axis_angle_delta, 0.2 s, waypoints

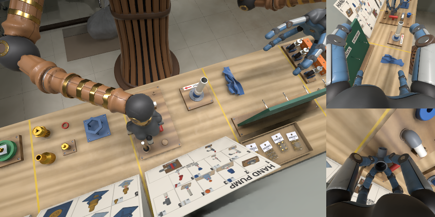R 696 -19 81, 0 0 -100, -22 98 0, 33, tips 0 -26 178, 26 0 179, 0 27 178, -26 0 179. L 501 540 280, 44 -68 -59, -43 -73 53, 195, tips 0 110 179, 110 0 179, 0 -110 179, -110 0 179. Camera 855 15 816, -32 6 -95, 11 99 3

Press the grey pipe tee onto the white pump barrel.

right position: -0.2 0.2 1.5; rotation: -0.12 0.11 0.99 0.3; gripper: 1.8; thumb: 0.0 2.1 -1.2; index: -3.2 0.0 -1.9; middle: 0.0 -3.0 -1.8; ring: 3.0 0.0 -1.8
left position: 0.0 0.0 0.0
